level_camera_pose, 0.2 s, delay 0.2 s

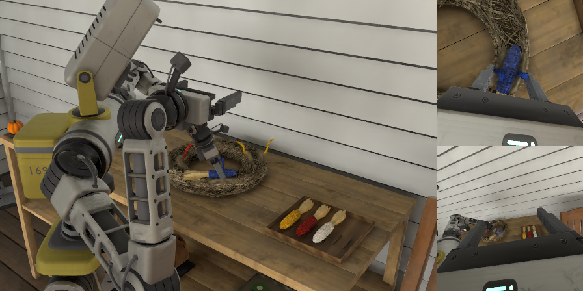R -20 282 864, 49 7 87, 87 4 -49, 110. L 1 779 1478, 38 92 10, 24 0 -97, 66. Base. Camera 864, 0 42 91, 100 0 0
R495571466549507587587504451110 L500695620538592510524500403066 B500500500

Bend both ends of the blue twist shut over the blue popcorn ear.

L500695620538592509524500403045
